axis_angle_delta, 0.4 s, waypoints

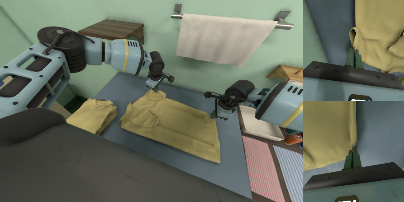R 554 -192 39, 7 0 -100, 100 1 7, 2. L 605 152 73, 17 -1 -99, -94 29 -16, 3. Base. Head 20 52. Camera 177 26 523, 58 21 -78, 35 -94 0

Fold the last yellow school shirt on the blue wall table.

right position: -1.1 0.0 0.9; rotation: 0.00 -1.00 -0.02 4.6; gripper: 0.1
left position: -2.8 -0.1 2.7; rotation: -0.20 -0.54 0.82 7.6; gripper: 0.0
base: 0.0 0.0 0.0
head: -0.1 -0.1
